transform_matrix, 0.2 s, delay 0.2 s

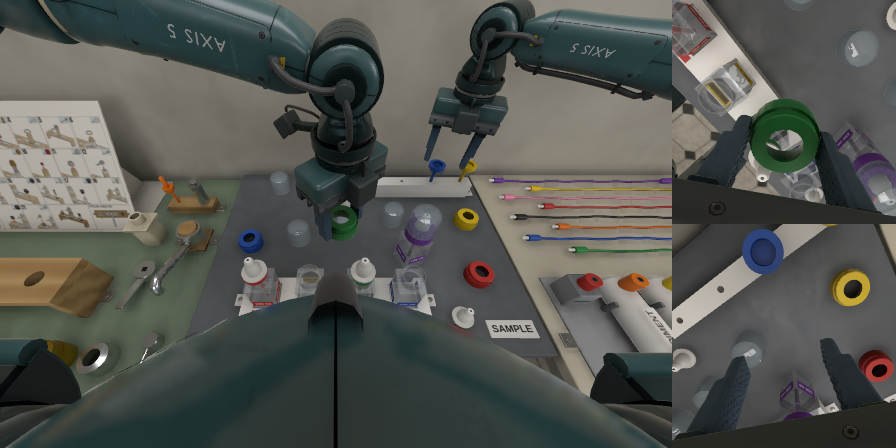R 515 -227 178, -1 0 -100, -36 -93 0, 60. L 337 -8 192, 1 0 -100, 65 -76 1, 53. Base. Head 0 52. Camera 104 0 481, 62 0 -79, 0 -100 0
right matrix: 0.933 -0.361 -0.010 0.515 -0.361 -0.933 0.003 -0.227 -0.011 0.001 -1.000 0.178; gripper: 0.060
left matrix: 0.759 0.651 0.015 0.337 0.651 -0.759 -0.002 -0.008 0.010 0.011 -1.000 0.192; gripper: 0.053
base: 0.000 0.000 0.000
head: -0.001 0.906

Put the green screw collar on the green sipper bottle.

right matrix: 0.878 -0.478 0.000 0.588 -0.478 -0.878 0.006 -0.253 -0.003 -0.005 -1.000 0.157
left matrix: 0.715 0.699 0.009 0.283 0.699 -0.715 0.001 -0.043 0.007 0.005 -1.000 0.190; gripper: 0.045
head: -0.003 0.905
